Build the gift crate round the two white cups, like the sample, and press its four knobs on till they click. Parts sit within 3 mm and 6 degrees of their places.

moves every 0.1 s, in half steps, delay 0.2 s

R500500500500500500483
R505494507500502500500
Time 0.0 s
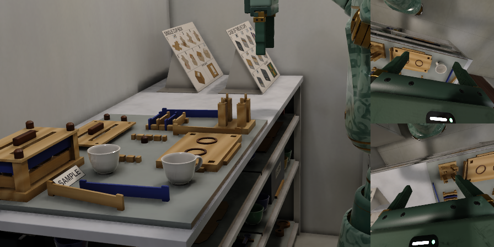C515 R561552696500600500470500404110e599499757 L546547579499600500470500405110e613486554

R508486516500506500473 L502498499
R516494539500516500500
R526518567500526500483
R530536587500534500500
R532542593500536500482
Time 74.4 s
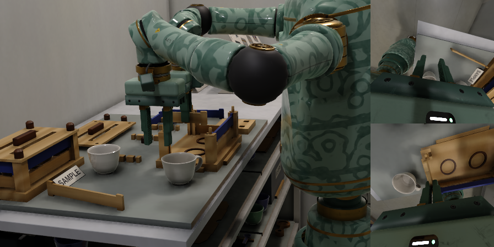C515 R499592595500600500531500595005e509535666 L483584522499600500405499532032e528540466

R502542499
R500550500
R501554502501500502500
R501554502
R502554499
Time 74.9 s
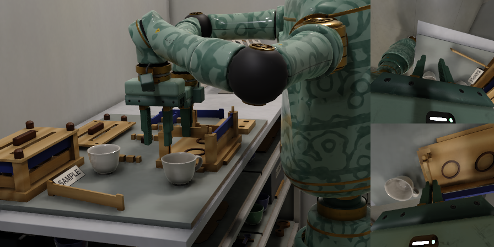C515 R499602595500600500531500595005e508541666 L483584522499600500405499532032e528540466

R502550499
R500534500500500500500
R501520502
hold
hold
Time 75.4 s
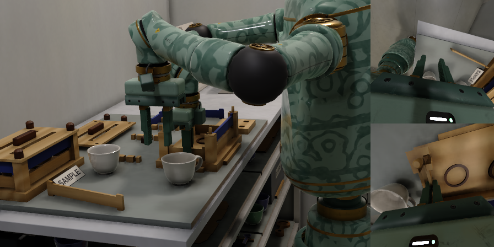C515 R499615595500600501531500595005e509549665 L483584522499600500405499532032e528540466

hold
R500500500
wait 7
R500500500500500500513 L492490503500492500497
R500496500 L480486509500482500493
R502486499 L459506521499464498500
R503468501 L440528529499448498497
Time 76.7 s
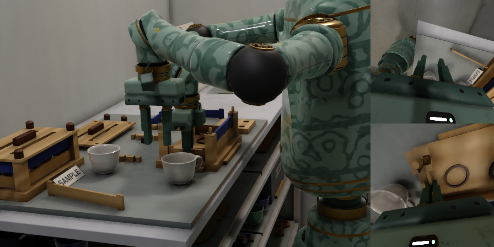C515 R499615595500600501531499595018e509549665 L482582523499600500404499528025e526540468

R503446509 L431542532500438500500
R503430522500500500504 L427544534501434502496
R507438551 L428544536499434503500
R513456580500500500503 L426546536498434501500
R514472597 L426546536500434500500
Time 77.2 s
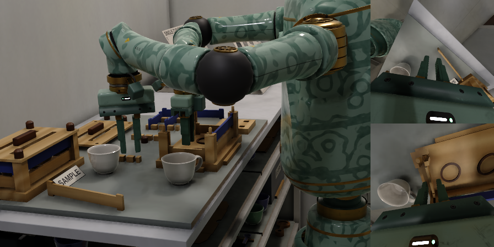C515 R499604597499600501531500595022e509542668 L466590530500600500402500482018e514542476

R515480603499500498504 L426546536501434502500
R515482603 L429544533499436503500
R516482602501500497503 L434542529499440503500
R515484605 L451534523501456502500
R515484605 L473524514501476502500
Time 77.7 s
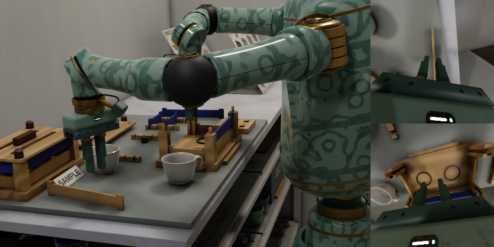C515 R503595625499600500531501595032e521535698 L444604540501600499435500424018e498547497

R516482602 L491512503499490503500
R516482602
R515484605
R516482607
R517482604
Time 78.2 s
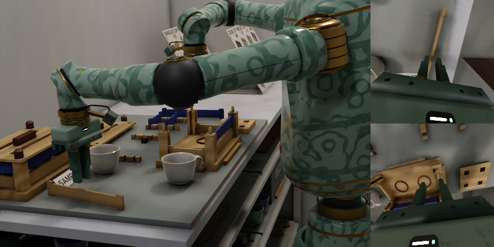C515 R507590653499600500531500595032e544532719 L439608543500600499449499414018e497549501

R515482603500500500500
R515484603
R514486595
R512488572
R507492544 L500500500
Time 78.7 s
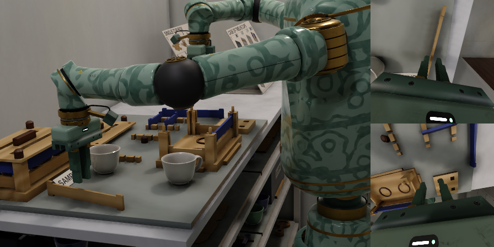C515 R511586679499600499531501595032e564533728 L439608543500600499449499414018e497549501

R503496522
hold
R500500500
hold
L500500500
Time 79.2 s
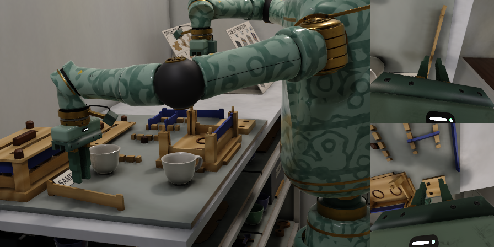C515 R513584690499600500531500595032e572534730 L438608543500600499449499414018e497549501

L500510500
L502522499501500502500
L502532499
L502540499
L501536502
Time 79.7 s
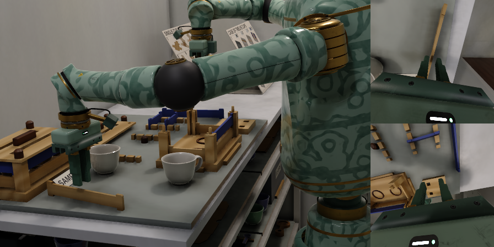C515 R513584690499600500531500595032e572534730 L438611543500600499449499414018e497550501

L502526499
L502512499
L502504499501500502482
hold
hold
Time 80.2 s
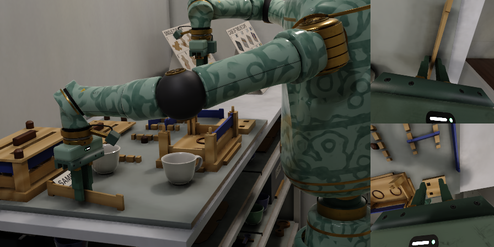C515 R513584690499600500531500595032e572534730 L439619543499600499449499414018e497554502

L500498500
L500496500
L501480502
L504462505500502500500
L513444519500510500500
